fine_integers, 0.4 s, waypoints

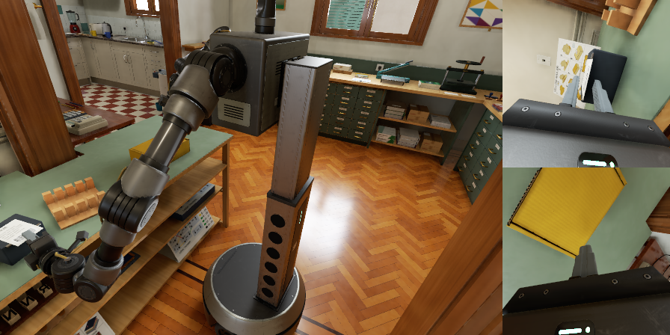R 637 -85 965, 25 35 -90, 53 73 43, 0. L 435 653 876, 100 -3 0, 0 0 -100, 26. Base. Camera -362 818 1479, 40 -76 -52, -87 -49 5
63711,-8454,96483,8997,27990,6361,0,43475,65270,87593,-11985,12321,-12313,2600,0,0,0

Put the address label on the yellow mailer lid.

63691,-8442,96512,8996,27988,6359,0,44149,65229,87529,-12009,12324,-12287,0,2,2,2
